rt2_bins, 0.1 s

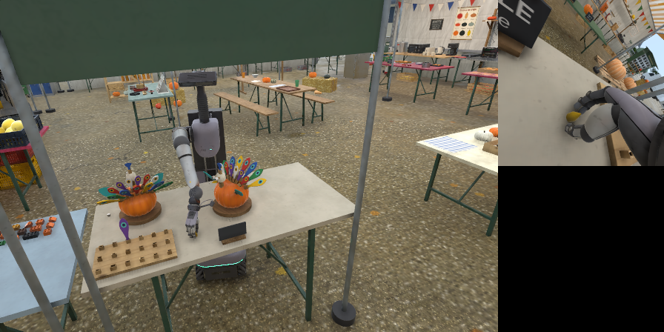R 656 -72 17, 0 0 -100, 94 -33 0, 28, tips 12 19 104, 20 60 105, 5 59 105, -9 34 55. Base. Camera 1842 119 936, -90 7 -43, 10 99 -5

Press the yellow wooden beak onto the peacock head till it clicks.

0 128 128 128 128 128 128 168 128 128 128 128 128 128 128 128 128 128 128 128 128 128 128
